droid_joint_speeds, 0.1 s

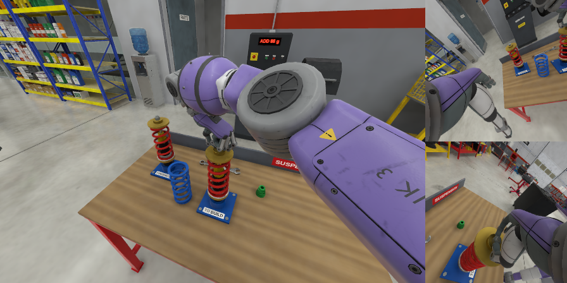R joints 129 -15 -125 32 -65 116 -24, 556 -21 299, 0 0 -100, -48 -88 0, 6, tips 16 32 106, 20 61 108, 7 45 62, -10 43 56. L joints -21 76 88 123 91 -94 18, 348 425 425, 0 0 -100, -100 0 0, 96, tips 15 12 123, 21 -106 124, 4 -106 125, -13 -107 122. Torso joints 426. Base. Head 0 36. Camera 176 0 604, 81 0 -58, 0 -100 0

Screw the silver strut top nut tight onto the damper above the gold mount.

[0.01, 0.01, 0.01, 0.02, 0.00, 0.00, 0.02, 0.92, -0.004, -0.011, 0.001, 0.000, 0.000, 0.000, 0.000, 0.000, 0.000, 0.000, 0.000, 0.000, 0.00, -0.01, 0.00, 0.00, 0.00, 0.00, 0.00, 0.00, 0.000, 0.000, 0.000, 0.000, 0.000, 0.000, 0.000, 0.000, 0.000, 0.000, 0.000, 0.000, 0.000, 0.000, 0.000, 0.00, 0.00, 0.00]
